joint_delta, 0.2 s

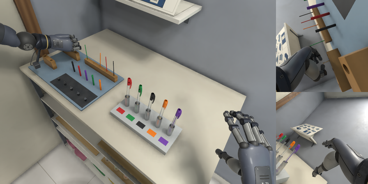R joints 11 61 -40 94 27 38 29, 541 -253 180, 67 60 -43, 32 28 90, 96, tips 15 -12 123, 21 106 124, 4 106 125, -13 107 122, -28 104 102. L joints 56 68 -95 72 -110 -20 121, 629 505 82, 80 42 -42, -46 89 0, 7, tips 18 -31 107, 18 -63 108, 6 -44 74, -10 -40 66, -22 -40 59. Torso joints 816. Base. Camera 214 -182 553, 58 38 -72, 61 -79 8

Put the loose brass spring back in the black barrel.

Rt500500500i500500500m500500500r500500500l500500500 L491490498486501490500501t500500500i500500500m500500500r500500499l500500500 B500500500
